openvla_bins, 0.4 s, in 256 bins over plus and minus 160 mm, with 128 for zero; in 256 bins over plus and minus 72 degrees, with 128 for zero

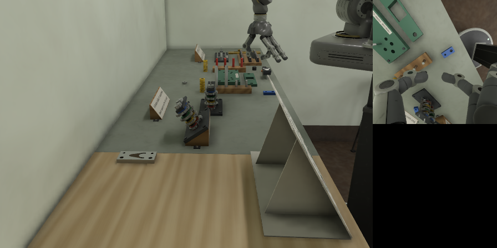R 344 -317 1723, 3 92 38, 73 24 -63, 29, tips 0 -27 158, 30 125 157, 0 25 160, -30 124 157. Base. Camera 552, -3 -92 -38

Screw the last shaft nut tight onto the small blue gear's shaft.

128 128 128 128 128 128 49 128 128 128 128 128 128 128 128 128 128 128 128 196 124 117
